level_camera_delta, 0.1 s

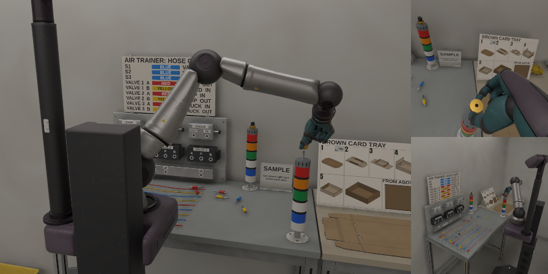R 334 295 1129, -33 90 27, 63 0 78, 13, tips 15 26 124, 15 65 125, 7 44 66, -10 42 59, -22 41 53. Base. Camera 641, 0 24 97, 100 -1 0

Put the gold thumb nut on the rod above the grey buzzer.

R500506499500500500487t501506499i501493499m500500500r500500500l500500500 B500500500
